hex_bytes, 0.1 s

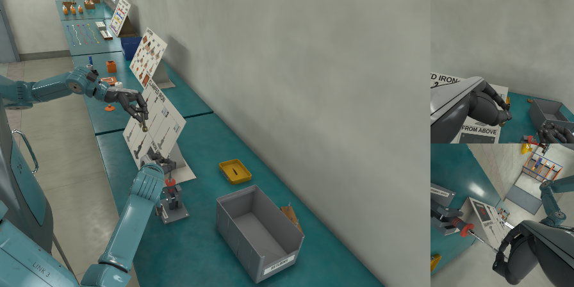R -114 574 752, 58 25 77, -81 6 59, 0, tips 18 36 107, 20 52 108, 6 45 63. L -213 493 864, 58 57 -57, -70 0 -71, 0, tips 15 -37 125, 16 -57 125, 7 -44 68. Base. Camera 788, 3 56 83, 100 -5 0

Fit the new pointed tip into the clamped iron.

8137F9807800800800FFF800800800800800800800800800800800800800800800FE8800800800800800800800800800800800800
